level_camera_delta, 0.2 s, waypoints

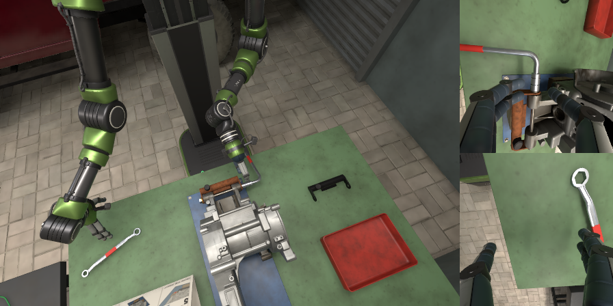R -522 848 151, 0 100 0, 33 0 -94, 126, tips 0 -75 146, 12 74 147, -12 74 147. L 15 763 289, 27 87 -41, 28 -48 -83, 37, tips 0 27 145, 12 -27 147, -12 -27 146. Base. Camera 1682, -4 90 44, 100 5 0

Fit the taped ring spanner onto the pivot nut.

R500500500500500500500 L500498501500500500501t500500500i500499500m500499500 B500500500
